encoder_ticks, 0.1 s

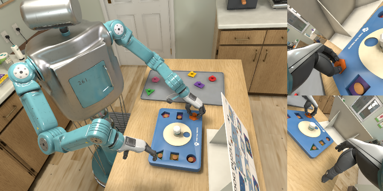R joints 47 13 -31 90 41 -84 -8, 542 -74 162, 0 0 -100, 70 71 0, 96, tips 15 -12 123, 21 106 124, 4 106 125. L joints 23 33 -24 101 9 -80 50, 511 319 49, 2 2 -100, -91 -42 -2, 21, tips 16 -29 123, 24 -65 125, 7 -65 125. Torso joints 402. Base. Camera 931 -263 883, -60 41 -68, 66 74 -14
2588,2191,1697,3072,2511,1088,1952,96,15,-12,123,21,106,124,4,106,125,2308,2421,1778,3196,2146,1140,2619,21,16,-29,123,24,-65,125,7,-65,125,402,0,0,2048

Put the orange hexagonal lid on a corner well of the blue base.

2588,2191,1696,3071,2511,1088,1952,96,15,-12,123,21,106,124,4,106,125,2306,2423,1779,3199,2147,1138,2618,31,15,-21,125,24,-67,126,7,-66,125,402,0,0,2048
